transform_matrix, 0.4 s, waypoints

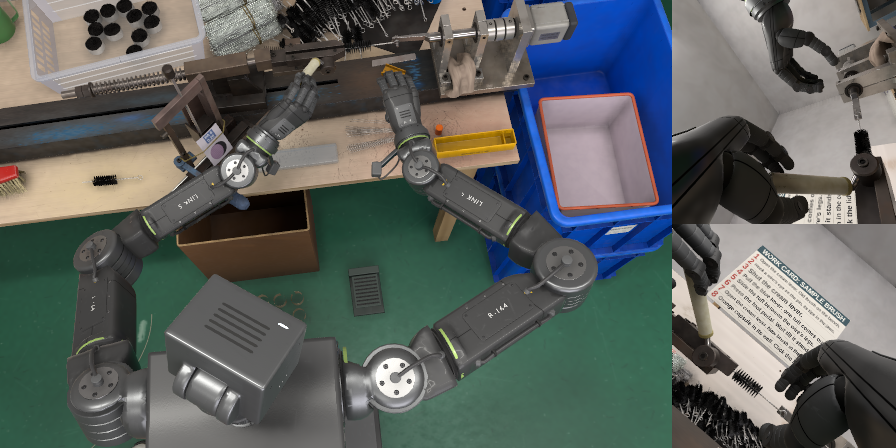R 635 -280 939, 77 14 -63, 62 12 78, 31, tips 12 18 104, 18 61 105, 3 62 105, -10 62 102, -23 64 92. L 650 -121 969, 97 -24 -5, 17 83 -53, 26, tips 13 -20 104, 18 -59 105, 3 -60 105, -10 -59 102, -23 -61 92. Base. Camera 0 -175 1983, 34 1 -94, -8 -100 -4
right matrix: -0.182 0.618 0.765 0.635 0.983 0.117 0.140 -0.280 -0.003 0.778 -0.629 0.939; gripper: 0.031; thumb: 0.012 0.018 0.104; index: 0.018 0.061 0.105; middle: 0.003 0.062 0.105; ring: -0.010 0.062 0.102; little: -0.023 0.064 0.092
left matrix: -0.170 0.174 0.970 0.650 -0.504 0.830 -0.237 -0.121 -0.847 -0.530 -0.053 0.969; gripper: 0.026; thumb: 0.013 -0.020 0.104; index: 0.018 -0.059 0.105; middle: 0.003 -0.060 0.105; ring: -0.010 -0.059 0.102; little: -0.023 -0.061 0.092
base: 0.000 0.000 0.000

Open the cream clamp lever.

right matrix: -0.041 0.555 0.831 0.720 0.999 0.026 0.031 -0.236 -0.004 0.832 -0.555 0.944; gripper: 0.032; thumb: 0.012 0.017 0.104; index: 0.018 0.062 0.105
left matrix: -0.327 0.102 0.939 0.619 -0.457 0.853 -0.252 -0.121 -0.827 -0.512 -0.233 0.994; gripper: 0.024; thumb: 0.013 -0.020 0.105; index: 0.018 -0.058 0.105; middle: 0.004 -0.056 0.104
